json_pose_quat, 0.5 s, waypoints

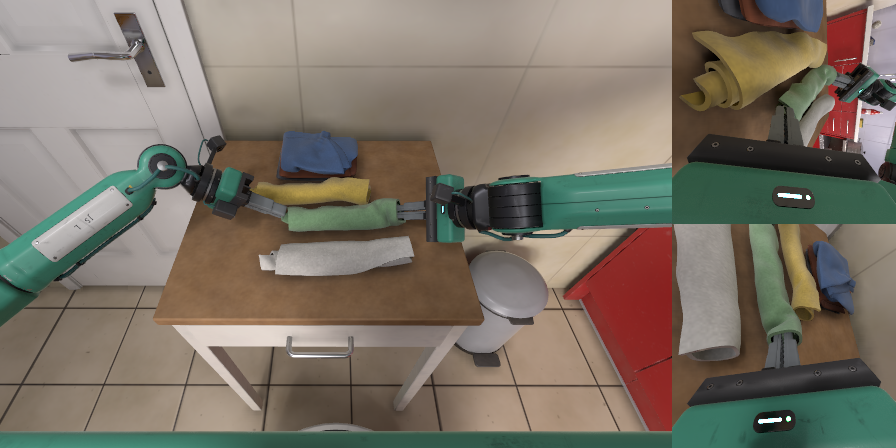R 554 -123 835, 47 66 -59, 78 0 62, 2. L 559 112 833, 4 -84 -55, -37 -52 77, 3. Base. Head 0 50. Camera 132 0 1306, 64 0 -77, 0 -100 0
{"right": {"position": [0.554, -0.123, 0.835], "rotation": [0.017, -0.540, -0.708, -0.454], "gripper": 0.002}, "left": {"position": [0.559, 0.112, 0.833], "rotation": [0.464, 0.865, -0.156, 0.107], "gripper": 0.003}, "base": [0.000, 0.000, 0.000], "head": [0.000, 0.873]}

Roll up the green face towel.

{"right": {"position": [0.562, -0.123, 0.832], "rotation": [0.017, -0.539, -0.712, -0.449], "gripper": 0.000}, "left": {"position": [0.567, 0.112, 0.830], "rotation": [0.457, 0.869, -0.158, 0.107], "gripper": 0.000}}
